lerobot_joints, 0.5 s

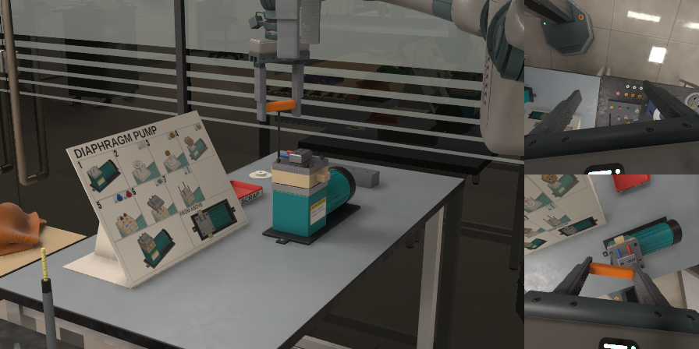R joints 102 44 -100 113 -83 85 114, 554 -218 288, 0 0 -100, -72 -69 0, 79. L joints 8 122 13 116 129 -94 29, 377 460 533, 0 0 -100, 0 100 0, 128. Torso joints 795. Base. Camera 205 1347 640, 23 -93 -30, -97 -24 0
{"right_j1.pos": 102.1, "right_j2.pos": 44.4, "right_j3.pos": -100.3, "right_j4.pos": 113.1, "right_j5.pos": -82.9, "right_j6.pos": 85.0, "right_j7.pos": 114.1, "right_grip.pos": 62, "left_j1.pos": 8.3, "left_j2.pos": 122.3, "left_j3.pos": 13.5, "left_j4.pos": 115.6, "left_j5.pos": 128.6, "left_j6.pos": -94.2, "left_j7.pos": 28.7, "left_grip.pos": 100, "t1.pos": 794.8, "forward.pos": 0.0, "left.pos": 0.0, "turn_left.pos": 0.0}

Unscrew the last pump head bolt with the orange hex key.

{"right_j1.pos": 102.8, "right_j2.pos": 44.1, "right_j3.pos": -102.1, "right_j4.pos": 113.0, "right_j5.pos": -82.8, "right_j6.pos": 83.7, "right_j7.pos": 139.9, "right_grip.pos": 54, "left_j1.pos": 8.3, "left_j2.pos": 122.4, "left_j3.pos": 13.6, "left_j4.pos": 115.4, "left_j5.pos": 128.7, "left_j6.pos": -94.3, "left_j7.pos": 28.6, "left_grip.pos": 100, "t1.pos": 793.3, "forward.pos": -0.1, "left.pos": 0.1, "turn_left.pos": 0.0}
